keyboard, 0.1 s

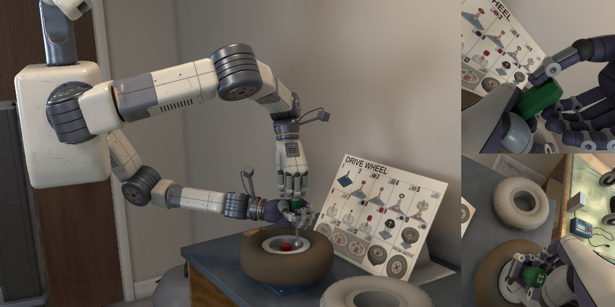R 145 456 1426, -5 94 34, 13 34 -93, 29, tips 16 23 124, 21 68 126, 4 67 125, -12 67 122, -28 69 109. L 173 509 1375, 47 3 -88, -88 -6 -47, 10, tips 15 -7 124, 19 -31 83, 6 -33 82, -9 -30 79, -18 -32 71. Base. Camera 1562, -1 24 97, 100 6 0

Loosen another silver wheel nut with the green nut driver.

R> w1 q12 x18 thumb 2 18 -6 index 0 -10 -4 middle 0 -5 -2 L> x1
